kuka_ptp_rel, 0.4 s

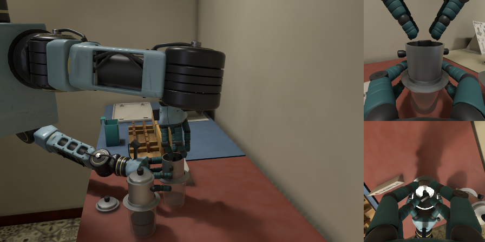R joints 85 79 -94 137 -106 90 32, 354 -292 171, 8 -15 -99, -89 -45 0, 20, tips 18 -18 131, 19 18 131, -19 19 131, -19 -18 131. L joints 19 1 -79 78 -103 -13 -147, 343 -272 90, 43 -90 -4, -90 -43 0, 55, tips 18 36 131, 19 -35 131, -19 -39 131, -19 41 131. Torso joints 793. Base. Camera -188 -780 498, 71 63 -32, 66 -75 0

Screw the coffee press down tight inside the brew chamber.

R: PTP_REL {A1 -2.06, A2 4.30, A3 1.88, A4 1.13, A5 0.98, A6 -8.91, A7 -53.75}
R: SET_middle({middle_x 0.0, middle_y -1.3, middle_z 0.0})
L: GRIP(40.8)
